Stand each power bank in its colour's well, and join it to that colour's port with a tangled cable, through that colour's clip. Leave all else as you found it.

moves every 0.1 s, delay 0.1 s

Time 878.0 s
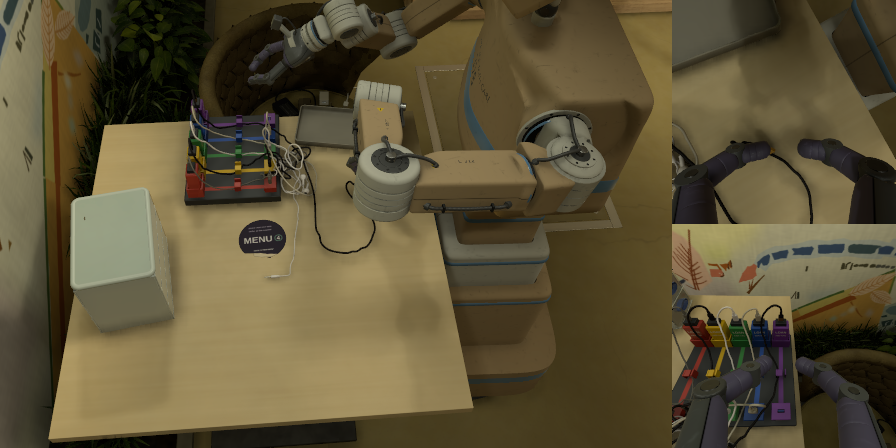C555 R457737511419559499498500600023t500480646i500520647e537745553 L523767459511597522591499459024t500521630i500480630e519684393

R502498497504497502500t500488497i500515493 L501495492503502503500t500498500i500501500
R502496495508493503500t500489492i500512484 L501490482508506506500t500493497i500507497
R503494490513489505500t500490484 L500484469513510510500t500497500i500503501e520498441
R504494487518485508500t500498487i500501490 L500480458517513514500t500494497i500508496e535502419
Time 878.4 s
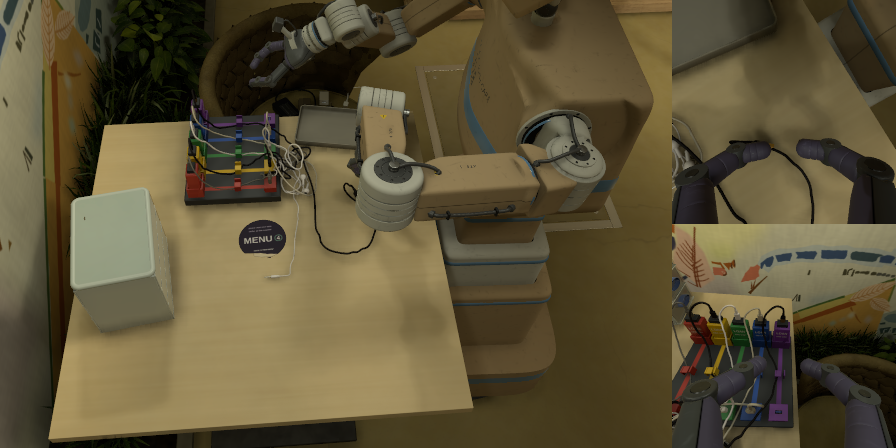C555 R457736510418557498493494600039t500471643i500527640e537745554 L523765456507596527589506456020t500518630i500481630e521684385

R505494485522482510500t500502492i500494497 L500476451520515517500t500503501i500499501e556510410
R506495483524480509500i500487499 L500476449521515519500t500502501e575516413
R507497484524480509500t500502499i500488500 L500479448520514521500
R509499484524480509500t500505500i500493500 L499482447519513523500
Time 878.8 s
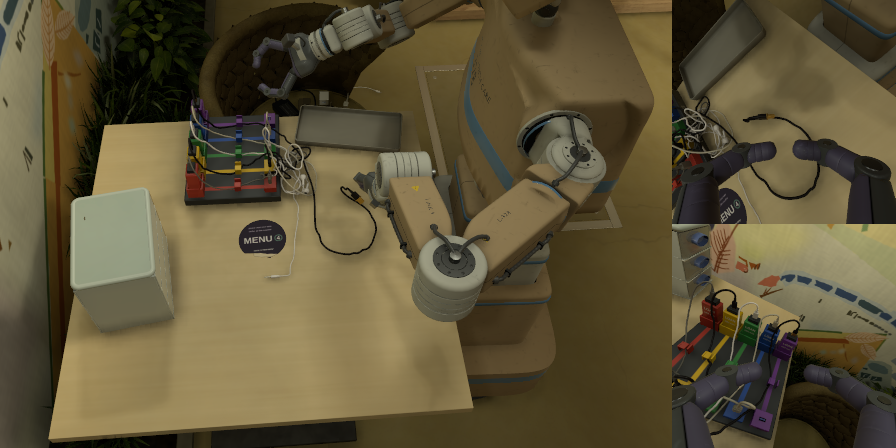C555 R458734503413548493472461588036t500471631i500524631e535742559 L522755437494584553573540445016t500517629i500485629e543687348

R510500484524480509500t500512500i500495500 L499487446519512525500
R511502484524479508500t500504499i500496498 L499493444518511527500i500500501
R512504484524479508500t500510494i500483490 L499498445516509527500
R513505484523479508500t500502500i500499500 L499501450514506525500
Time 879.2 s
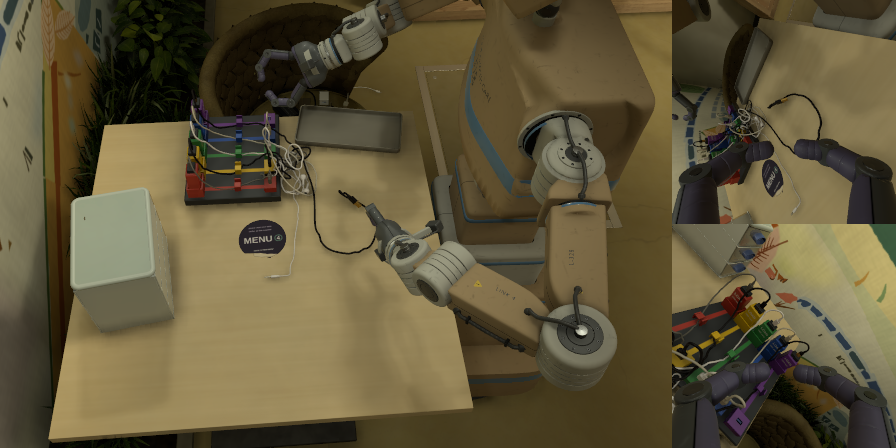C555 R462734496411541483457429555019t500480630i500515631e534738564 L520749414479560578541577452018t500518630i500483630e582694331

R513506486522480508500t500502501 L500501463510504519500
R516507485523479508500t500501503i500507505 L501500475506503513500
R517507486523478509500t500504499i500495498 L501499489503501507500
R517508485522478508500t500512493i500481488
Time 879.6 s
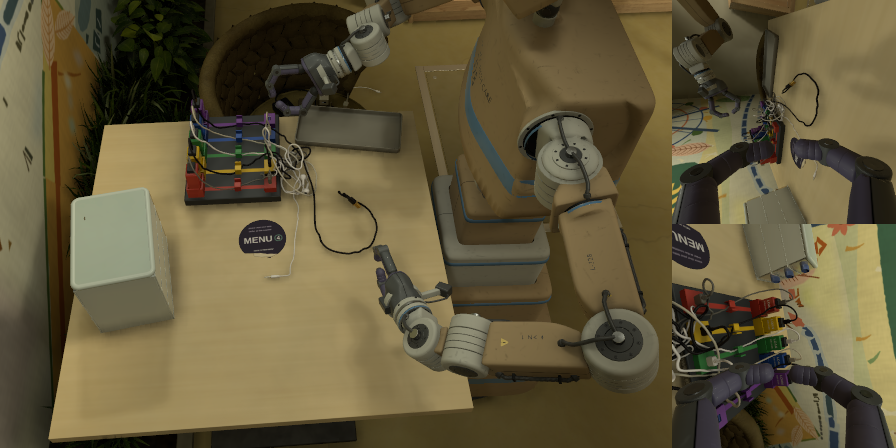C555 R468737488413540470456411511014t500483630i500513630e533736567 L519749397471538588513592464018t500518630i500483631e593694330

R517507485522478508500t500501501i500502501 L500499501
R518508485522477509500e493491501
R518506484521477509500e489485502
R518505483520477509500i500505502e489485498 L501498501
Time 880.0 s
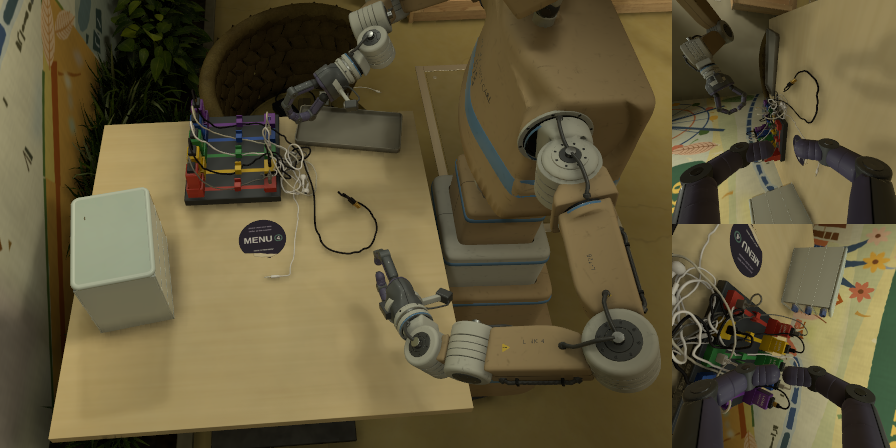C555 R475741480421542456471410467005t500487629i500509629e531733568 L519749396470537588512593465018t500518630i500483631e594694330

R519502482519476509500
R520502481519475509500
R521502480519475509500
R521504480519475509500
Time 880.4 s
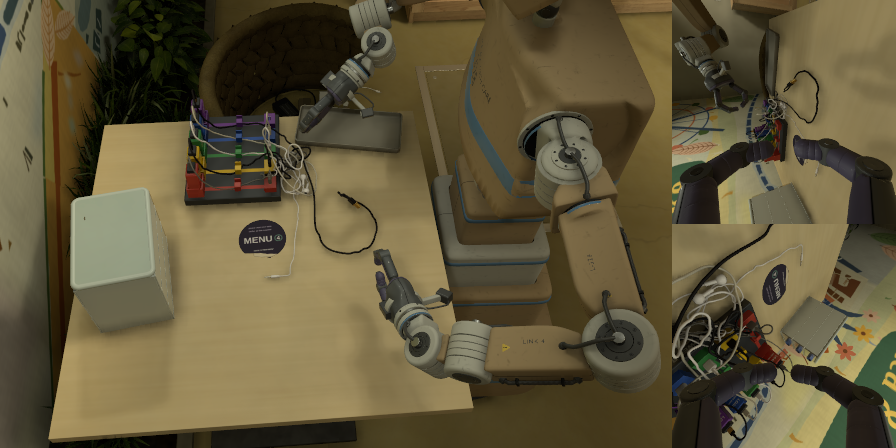C555 R482743473431546444497421439012t500485631i500514631e527727567 L519749396470537588512593465018t500518630i500483631e594694330

R522508481519474508500
R524512483519474506500
R525515486519475505500
R525518488520475505500
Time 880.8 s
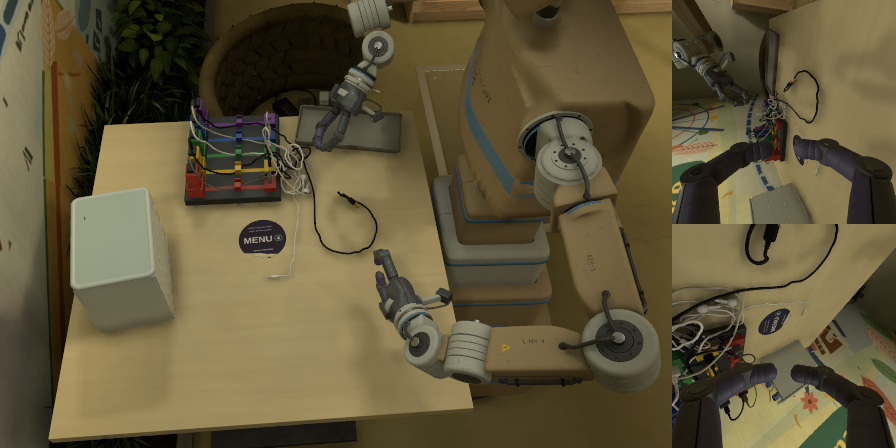C555 R493748462451559435537447424012t500485631i500514631e521720561 L519749396470537588512593465018t500518630i500483631e594694330

R525520492521474505500
R525521495521474503500e491481477
R524521498520475502500e491472477
R523520502520475502500e491465477
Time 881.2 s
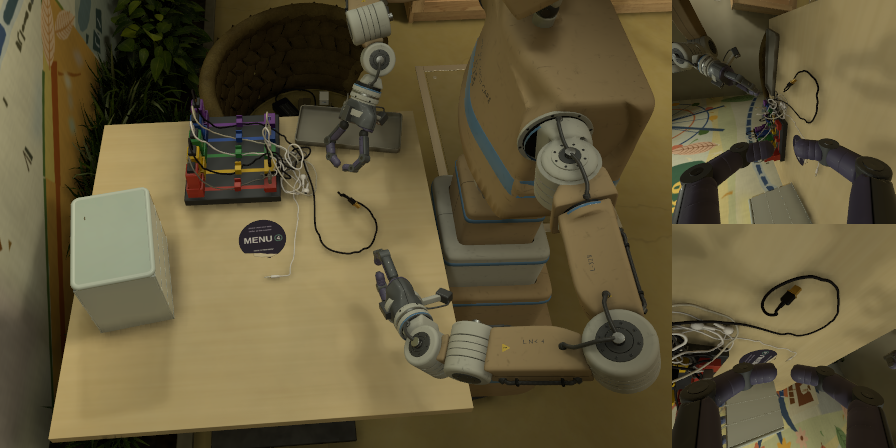C555 R504757458471576441568473432012t500485631i500514631e517713551 L519749396470537588512593465018t500518630i500483631e594694330

R522519505521475502500e493462473
R521517507521476502500e497466469
R518514509520477501500e501468466
R516511511519479501500e504474467
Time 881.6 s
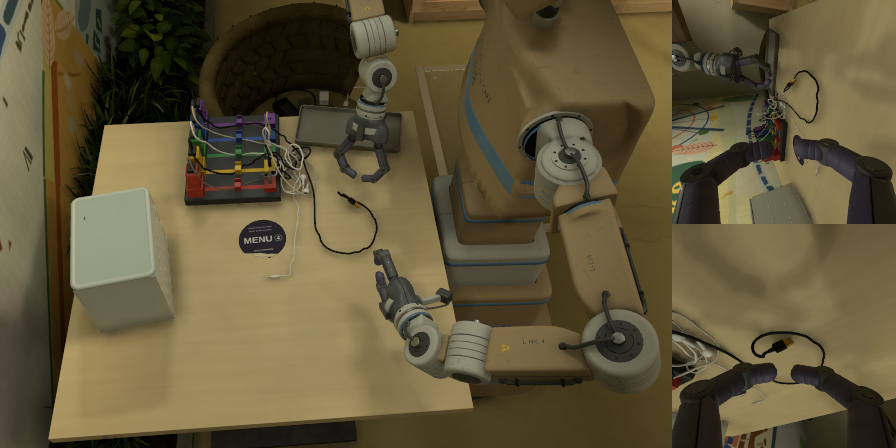C555 R513766459486589457588490453012t500485631i500514631e514698540 L519749396470537588512593465018t500518630i500483631e594694330

R512507509514484501500e505480474 Le498502500
R508504506509489500500e504483481
R503501504505495500500
hold
